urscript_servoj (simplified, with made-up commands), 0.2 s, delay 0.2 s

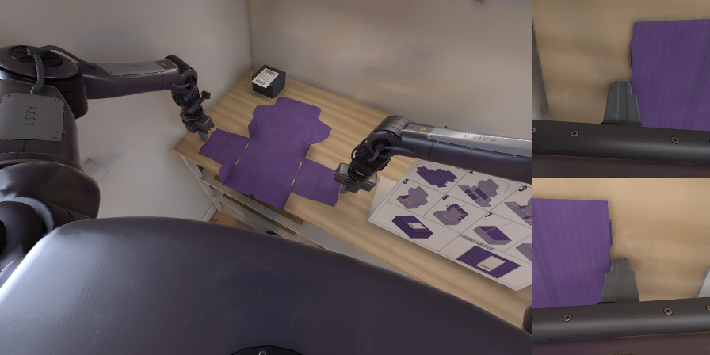R joints 90 36 -119 98 -62 -4 -25, 457 -174 12, 0 -1 -100, -7 -100 1, 0. L joints 89 47 -120 67 -61 11 -81, 545 395 12, 0 1 -100, -24 -97 -1, 0. Torso joints 739. Base. Camera 117 17 631, 45 12 -88, 26 -97 0
right: servoj([1.5792, 0.6344, -2.0684, 1.7092, -1.0819, -0.0683, -0.4377])
right: rq_move(255)
left: servoj([1.5601, 0.8220, -2.1004, 1.1641, -1.0648, 0.1895, -1.4175])
left: rq_move(255)
set_torso([0.739])
set_base([0.000, 0.000, 0.0000])

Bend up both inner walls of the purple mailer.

right: servoj([1.5861, 0.6365, -2.0640, 1.7433, -1.0778, -0.1058, -0.4192])
left: servoj([1.5756, 0.8705, -2.0866, 1.2457, -1.0435, 0.1454, -1.3953])
left: rq_move(252)
set_base([0.000, 0.000, 0.0002])
